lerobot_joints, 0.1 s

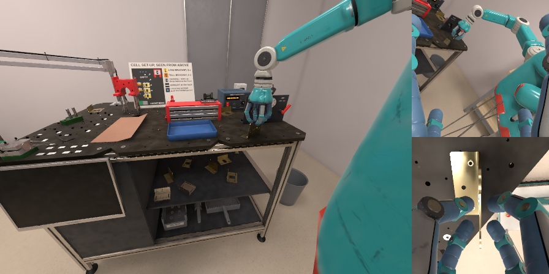R joints 47 99 -72 96 -80 62 57, 355 -575 920, -1 1 -100, -65 76 1, 22, tips 0 -17 123, 18 0 124, 0 18 123, -18 0 123. L joints 42 81 -45 117 -1 46 -96, 383 177 1176, 0 -100 1, 0 1 100, 126, tips 0 73 123, 73 0 123, 0 -73 123, -73 0 123. Torso joints 493. Base. Head -46 28. Camera 140 -66 1116, 62 -64 -46, -72 -70 0
{"right_j1.pos": 47.3, "right_j2.pos": 98.7, "right_j3.pos": -72.4, "right_j4.pos": 96.5, "right_j5.pos": -79.9, "right_j6.pos": 62.4, "right_j7.pos": 56.7, "right_grip.pos": 18, "right_thumb_x.pos": 0.0, "right_thumb_y.pos": -17.5, "right_thumb_z.pos": 123.4, "right_index_x.pos": 18.3, "right_index_y.pos": 0.0, "right_index_z.pos": 123.5, "right_middle_x.pos": 0.0, "right_middle_y.pos": 18.3, "right_middle_z.pos": 123.0, "right_ring_x.pos": -18.2, "right_ring_y.pos": 0.0, "right_ring_z.pos": 123.2, "left_j1.pos": 42.4, "left_j2.pos": 81.1, "left_j3.pos": -45.4, "left_j4.pos": 116.6, "left_j5.pos": -0.6, "left_j6.pos": 46.2, "left_j7.pos": -96.1, "left_grip.pos": 100, "left_thumb_x.pos": 0.0, "left_thumb_y.pos": 72.7, "left_thumb_z.pos": 123.1, "left_index_x.pos": 72.8, "left_index_y.pos": 0.0, "left_index_z.pos": 123.1, "left_middle_x.pos": 0.0, "left_middle_y.pos": -72.8, "left_middle_z.pos": 123.1, "left_ring_x.pos": -72.8, "left_ring_y.pos": 0.0, "left_ring_z.pos": 123.1, "t1.pos": 493.4, "forward.pos": 0.0, "left.pos": 0.0, "turn_left.pos": 0.0, "pan.pos": -45.8, "tilt.pos": 27.5}

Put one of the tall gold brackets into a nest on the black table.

{"right_j1.pos": 45.8, "right_j2.pos": 96.9, "right_j3.pos": -73.1, "right_j4.pos": 95.4, "right_j5.pos": -81.1, "right_j6.pos": 60.1, "right_j7.pos": 57.0, "right_grip.pos": 12, "right_thumb_x.pos": 0.0, "right_thumb_y.pos": -12.6, "right_thumb_z.pos": 123.4, "right_index_x.pos": 12.3, "right_index_y.pos": 0.0, "right_index_z.pos": 123.5, "right_middle_x.pos": 0.0, "right_middle_y.pos": 13.8, "right_middle_z.pos": 122.9, "right_ring_x.pos": -13.3, "right_ring_y.pos": 0.0, "right_ring_z.pos": 123.1, "left_j1.pos": 42.4, "left_j2.pos": 81.1, "left_j3.pos": -45.4, "left_j4.pos": 116.6, "left_j5.pos": -0.6, "left_j6.pos": 46.2, "left_j7.pos": -96.1, "left_grip.pos": 100, "left_thumb_x.pos": 0.0, "left_thumb_y.pos": 72.7, "left_thumb_z.pos": 123.1, "left_index_x.pos": 72.8, "left_index_y.pos": 0.0, "left_index_z.pos": 123.1, "left_middle_x.pos": 0.0, "left_middle_y.pos": -72.8, "left_middle_z.pos": 123.1, "left_ring_x.pos": -72.8, "left_ring_y.pos": 0.0, "left_ring_z.pos": 123.1, "t1.pos": 493.4, "forward.pos": 0.3, "left.pos": 0.0, "turn_left.pos": 0.0, "pan.pos": -45.7, "tilt.pos": 27.5}
